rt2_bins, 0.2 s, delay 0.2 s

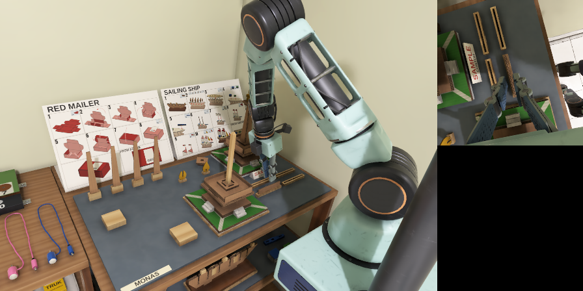R 437 -172 93, -1 -31 -95, -100 0 1, 16. Base. Camera -141 525 674, 69 -55 -48, -59 -81 8

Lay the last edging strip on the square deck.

0 128 128 127 128 128 128 225 128 128 128
